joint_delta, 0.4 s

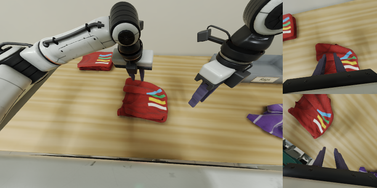R joints 118 51 -101 125 110 -89 39, 350 -191 143, 0 0 -100, 53 -85 0, 36. L joints 84 21 -72 108 67 -101 -104, 480 38 124, 37 -5 -93, -9 -100 2, 32. Torso joints 279. Base. Head 3 53. Camera 144 4 439, 60 3 -80, 5 -100 0

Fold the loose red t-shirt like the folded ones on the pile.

R509458499498514514615496 L540565491404633493413500 T496 E500499
